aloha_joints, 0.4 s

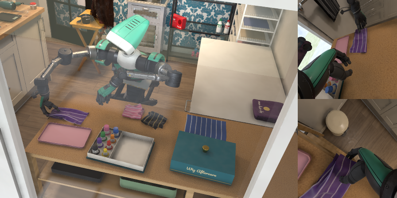R joints 120 37 -103 55 107 -88 95, 683 -245 795, -14 68 -72, 14 -70 -70, 68, tips 15 5 124, 24 88 125, 6 88 125, -10 40 66, -22 39 59. L joints 131 45 -91 99 99 -65 12, 590 73 934, 0 0 -100, -71 70 0, 17, tips 15 -31 124, 24 -63 125, 7 -62 125, -10 -41 66, -21 -39 59. Torso joints 88. Base. Camera 1789 809 1993, -76 -29 -59, -40 91 7
[2.287, 0.785, -1.584, 1.734, 1.733, -1.131, 0.213, 0.17, 0.015, -0.031, 0.124, 0.024, -0.063, 0.125, 0.007, -0.062, 0.125, -0.010, -0.041, 0.066, -0.021, -0.039, 0.059, 2.094, 0.650, -1.799, 0.962, 1.874, -1.528, 1.660, 0.71, 0.015, 0.005, 0.124, 0.024, 0.088, 0.125, 0.006, 0.088, 0.125, -0.010, 0.040, 0.066, -0.022, 0.039, 0.059, 0.088, 0.000, 0.000, 0.000]

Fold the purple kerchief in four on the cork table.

[2.288, 0.785, -1.584, 1.735, 1.733, -1.131, 0.214, 0.17, 0.015, -0.031, 0.124, 0.024, -0.063, 0.125, 0.007, -0.062, 0.125, -0.010, -0.041, 0.066, -0.021, -0.039, 0.059, 2.113, 0.642, -1.794, 0.998, 1.862, -1.542, 1.706, 0.71, 0.015, 0.005, 0.124, 0.024, 0.089, 0.125, 0.006, 0.089, 0.125, -0.010, 0.040, 0.066, -0.021, 0.039, 0.059, 0.088, 0.000, 0.000, 0.000]
